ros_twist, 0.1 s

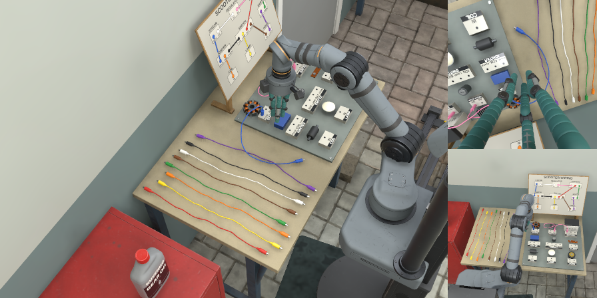R 540 -165 148, -2 11 -99, -41 90 11, 24. Base. Camera 2 911 1653, 34 -46 -82, -85 -52 -6

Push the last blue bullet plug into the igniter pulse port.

twist: {linear: {x: -0.103, y: 0.129, z: -0.048}, angular: {x: -0.70, y: 0.44, z: -0.06}}
gripper: {position: 0.024}
cmd_vel: {linear: {x: 0.000, y: 0.000}, angular: {z: 0.00}}
